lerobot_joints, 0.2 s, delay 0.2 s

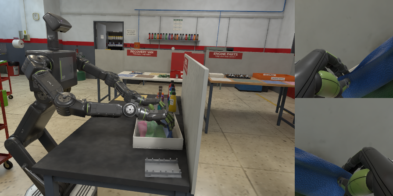R joints 57 29 -53 53 -149 13 -149, 769 -244 88, 59 16 -79, 79 7 61, 0, tips 16 42 122, 19 58 126, 4 57 126, -12 50 122, -27 52 110. L joints 67 -1 -86 53 -10 -55 96, 719 -42 82, 61 -3 -79, -79 -9 -61, 2, tips 16 -44 122, 22 -60 126, 4 -60 125, -13 -55 122, -28 -56 109. Torso joints 437. Base. Camera 765 -1188 481, -12 96 -25, 99 13 4
{"right_j1.pos": 56.6, "right_j2.pos": 29.2, "right_j3.pos": -53.5, "right_j4.pos": 53.4, "right_j5.pos": -149.0, "right_j6.pos": 12.9, "right_j7.pos": -148.9, "right_grip.pos": 0, "right_thumb_x.pos": 15.7, "right_thumb_y.pos": 42.1, "right_thumb_z.pos": 122.5, "right_index_x.pos": 18.8, "right_index_y.pos": 57.7, "right_index_z.pos": 126.2, "right_middle_x.pos": 3.6, "right_middle_y.pos": 56.6, "right_middle_z.pos": 125.5, "right_ring_x.pos": -12.3, "right_ring_y.pos": 49.9, "right_ring_z.pos": 121.9, "right_little_x.pos": -27.4, "right_little_y.pos": 51.6, "right_little_z.pos": 109.5, "left_j1.pos": 67.0, "left_j2.pos": -0.6, "left_j3.pos": -85.7, "left_j4.pos": 53.1, "left_j5.pos": -9.5, "left_j6.pos": -55.0, "left_j7.pos": 96.5, "left_grip.pos": 2, "left_thumb_x.pos": 16.4, "left_thumb_y.pos": -43.7, "left_thumb_z.pos": 122.2, "left_index_x.pos": 22.4, "left_index_y.pos": -60.1, "left_index_z.pos": 125.7, "left_middle_x.pos": 4.1, "left_middle_y.pos": -60.5, "left_middle_z.pos": 125.4, "left_ring_x.pos": -13.0, "left_ring_y.pos": -54.6, "left_ring_z.pos": 122.3, "left_little_x.pos": -27.6, "left_little_y.pos": -55.5, "left_little_z.pos": 109.2, "t1.pos": 436.8, "forward.pos": 0.0, "left.pos": 0.0, "turn_left.pos": 0.0}

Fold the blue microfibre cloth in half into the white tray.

{"right_j1.pos": 65.0, "right_j2.pos": 25.9, "right_j3.pos": -64.8, "right_j4.pos": 42.5, "right_j5.pos": -138.0, "right_j6.pos": 7.4, "right_j7.pos": -151.6, "right_grip.pos": 0, "right_thumb_x.pos": 18.7, "right_thumb_y.pos": 66.8, "right_thumb_z.pos": 110.4, "right_index_x.pos": 19.5, "right_index_y.pos": 37.8, "right_index_z.pos": 117.9, "right_middle_x.pos": 4.2, "right_middle_y.pos": 47.7, "right_middle_z.pos": 121.8, "right_ring_x.pos": -12.3, "right_ring_y.pos": 49.9, "right_ring_z.pos": 121.9, "right_little_x.pos": -27.3, "right_little_y.pos": 51.6, "right_little_z.pos": 109.5, "left_j1.pos": 68.8, "left_j2.pos": -3.7, "left_j3.pos": -84.4, "left_j4.pos": 44.5, "left_j5.pos": -9.2, "left_j6.pos": -49.4, "left_j7.pos": 95.8, "left_grip.pos": 0, "left_thumb_x.pos": 18.6, "left_thumb_y.pos": -66.7, "left_thumb_z.pos": 110.4, "left_index_x.pos": 19.9, "left_index_y.pos": -42.5, "left_index_z.pos": 118.8, "left_middle_x.pos": 4.3, "left_middle_y.pos": -51.5, "left_middle_z.pos": 121.3, "left_ring_x.pos": -12.8, "left_ring_y.pos": -53.6, "left_ring_z.pos": 122.0, "left_little_x.pos": -27.5, "left_little_y.pos": -55.5, "left_little_z.pos": 109.3, "t1.pos": 436.8, "forward.pos": 0.0, "left.pos": -0.1, "turn_left.pos": 0.0}
